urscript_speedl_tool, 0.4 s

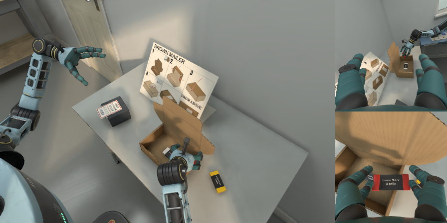R 45 727 371, 28 72 64, 92 0 -40, 75, tips 19 -46 131, 19 46 131, -19 48 131, -19 -48 131. L -313 470 617, 90 16 -41, -43 33 -84, 112, tips 19 66 131, 19 -66 131, -19 -66 131, -19 66 131. Base. Camera 852, -4 77 63, 100 5 0

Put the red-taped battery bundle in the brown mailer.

speedl(in_tool([0.035, -0.152, 0.049, -0.44, 0.01, 0.46]), a=5) # right
rq_move(83) # right
set_thumb([0.000, 0.000, 0.000]) # right
set_index([0.000, 0.000, 0.000]) # right
set_middle([0.000, -0.003, -0.003]) # right
set_ring([0.000, 0.003, 0.000]) # right
speedl(in_tool([-0.001, -0.001, -0.002, 0.00, 0.00, 0.00]), a=5) # left
rq_move(0) # left
set_thumb([0.000, 0.000, 0.000]) # left
set_index([0.000, 0.000, 0.000]) # left
set_middle([0.000, 0.000, 0.000]) # left
set_ring([0.000, 0.000, 0.000]) # left
set_base([0.000, 0.000, 0.000])
